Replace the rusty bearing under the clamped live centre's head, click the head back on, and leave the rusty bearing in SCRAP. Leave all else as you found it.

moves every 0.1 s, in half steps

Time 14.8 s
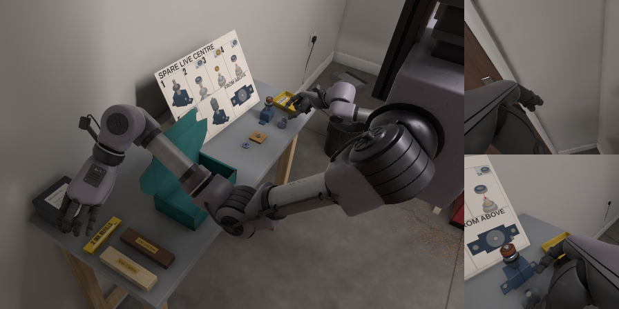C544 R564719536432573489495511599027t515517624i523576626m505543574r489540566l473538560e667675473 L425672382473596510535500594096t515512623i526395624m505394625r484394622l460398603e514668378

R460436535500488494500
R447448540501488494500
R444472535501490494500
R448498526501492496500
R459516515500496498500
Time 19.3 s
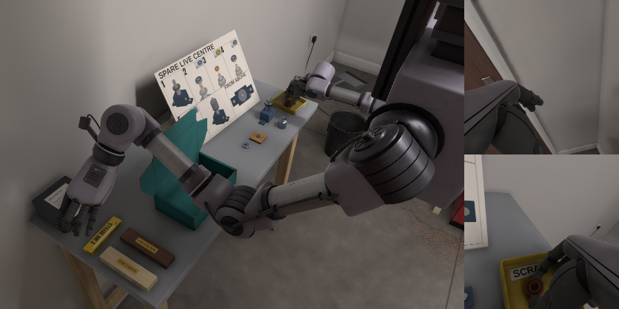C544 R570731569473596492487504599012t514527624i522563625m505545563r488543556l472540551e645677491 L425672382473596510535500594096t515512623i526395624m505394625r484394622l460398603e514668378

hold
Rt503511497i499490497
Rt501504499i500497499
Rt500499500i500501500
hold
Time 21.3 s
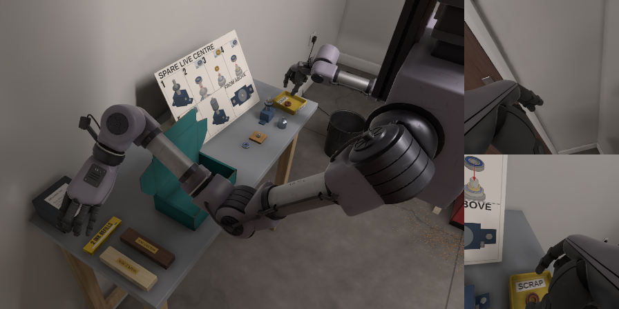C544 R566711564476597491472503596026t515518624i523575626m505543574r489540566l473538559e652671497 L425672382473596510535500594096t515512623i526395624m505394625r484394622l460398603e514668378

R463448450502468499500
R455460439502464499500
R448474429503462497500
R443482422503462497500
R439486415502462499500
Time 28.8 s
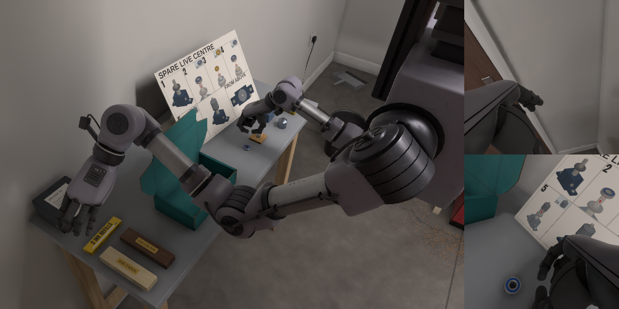C544 R527724509496599487404500529003t515533608i522559609m505543574r489540566l473538559e613689459 L425672382473596510535500594096t515512623i526395624m505394625r484394622l460398603e514668378

R491516469500492500500t500488501i501512500
R492526473500490500500t500489500i501511500
R494528476498490500500t500491501i501508500
R495524480498492500500t500495500
R497514489500494500500
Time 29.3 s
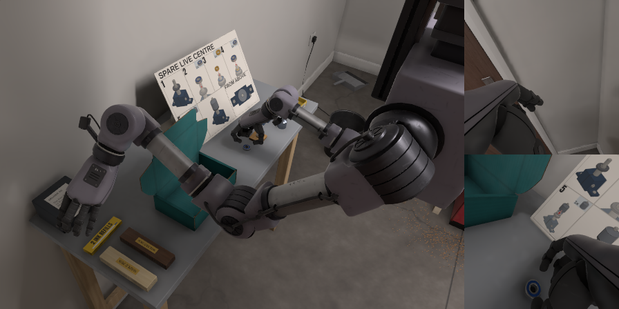C544 R525731502498599486402501521023t515520609i523573610m505543574r489540566l473538559e611689454 L425672382473596510535500594096t515512623i526395624m505394625r484394622l460398603e514668378

hold
hold
R500510502
R500522502
R502522500
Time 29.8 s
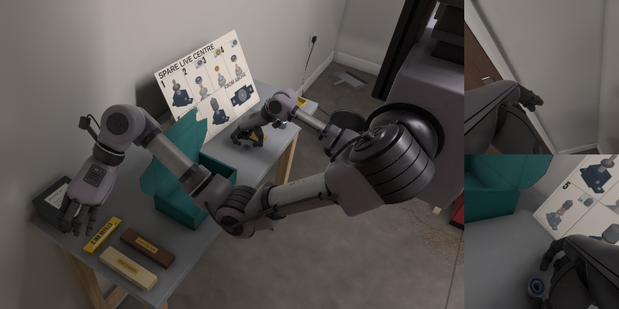C544 R525734502498599486402501521023t515520609i523573610m505543574r489540566l473538559e611689454 L425672382473596510535500594096t515512623i526395624m505394625r484394622l460398603e514668378

R502520500
R500516500
R500514500
R500508500
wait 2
Rt500504500i500497500
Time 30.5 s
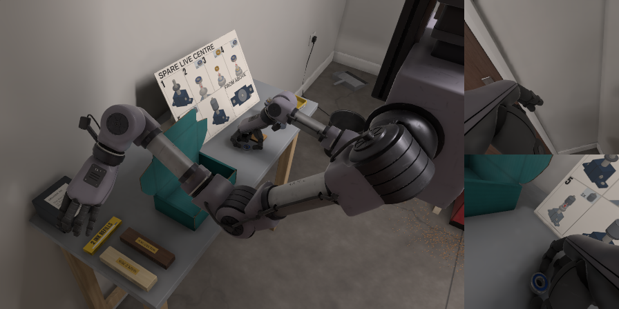C544 R525736503498599486402501521023t516520608i523573609m505543574r489540566l473538559e612689454 L425672382473596510535500594096t515512623i526395624m505394625r484394622l460398603e514668378

Rt500506500i500496500
Ri500496500
Ri500496501
Ri500496501
R500506498i499496501
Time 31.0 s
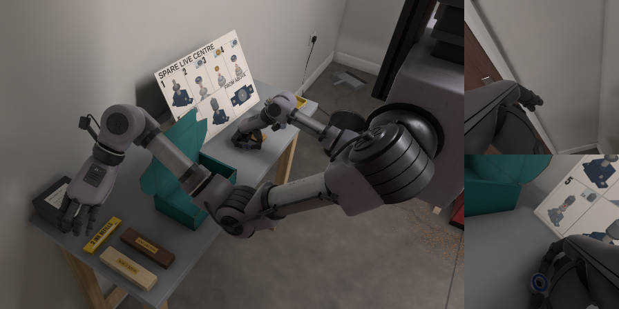C544 R524736503497599486402500521015t516525608i523567609m505543574r489540566l473538559e611689454 L425672382473596510535500594096t515512623i526395624m505394625r484394622l460398603e514668378

Rt499502500i499495500
Ri499495500
Rt499499500i500500501
Rt500501500i500499499m500500499r500500499
Rt500503500i500498499m500500497r500500497l500500497
hold
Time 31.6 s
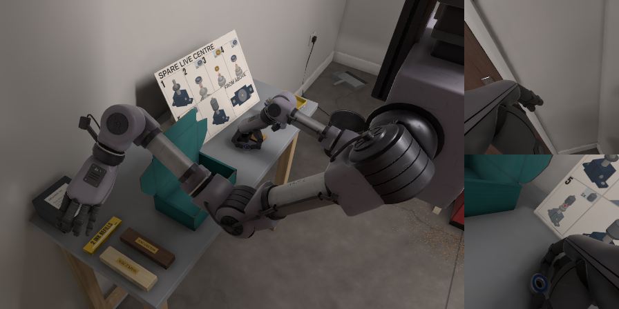C544 R525736503497599486402500521013t516526607i522564609m505543573r489540565l473538559e611689454 L425672382473596510535500594096t515512623i526395624m505394625r484394622l460398603e514668378

R502502499t500503500i500496499m500500497r500500497
R502498499t500503500m500500497r500500497l500500498
R500492498
R500488500t501503499i500496499m500500497r500500497l500500498
R500490500
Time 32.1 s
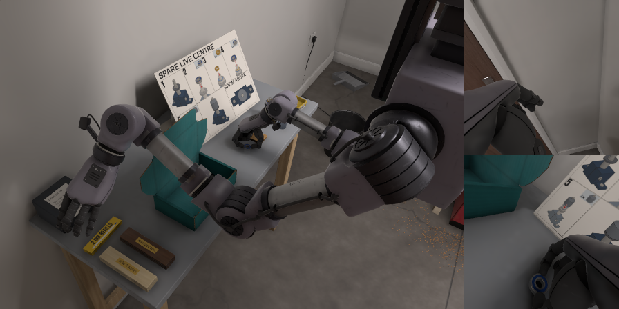C544 R525735502498599486402500521012t515526608i522564609m505543569r489540561l473538555e611689454 L425672382473596510535500594096t515512623i526395624m505394625r484394622l460398603e514668378

Rt501504499m500500497r500501497l500501498
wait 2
Rm500501498r500501499l500501499
hold
R498500500
hold
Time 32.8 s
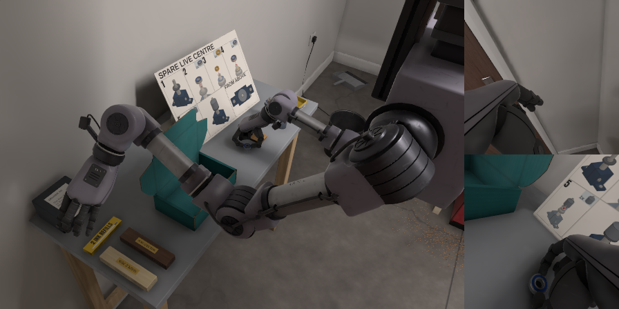C544 R525735502498599486402500521013t516526608i522564609m505544564r488542557l472539552e611689454 L425672382473596510535500594096t515512623i526395624m505394625r484394622l460398603e514668378

hold
hold
R504480507500506500500
R510460519500510500500
R517454533498516500500
R520456544498524500500
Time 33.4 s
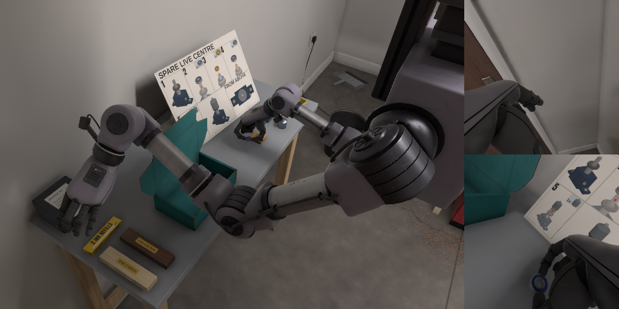C544 R527728506496599486404501528013t516526608i522564609m505544564r488542557l472539552e613689456 L425672382473596510535500594096t515512623i526395624m505394625r484394622l460398603e514668378

R524462551498532500500
R527464556498536500500
R532466564499536498500
R534466570499536498500
R535464573498538500500
